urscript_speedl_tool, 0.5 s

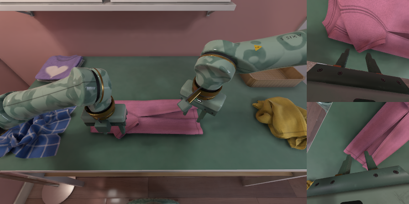R 134 368 234, 0 100 1, -82 -1 57, 39. L -133 398 192, 0 100 0, 100 0 1, 50. Base. Head 0 52. Camera 457, 0 78 62, 100 0 0

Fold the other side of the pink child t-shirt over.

speedl(in_tool([0.000, 0.000, 0.000, 0.00, 0.00, 0.00]), a=5) # right
rq_move(165) # right
speedl(in_tool([-0.013, 0.009, 0.064, 0.00, 0.00, 0.00]), a=5) # left
rq_move(140) # left
set_base([0.000, 0.000, 0.000])
set_head([0.00, 0.00])
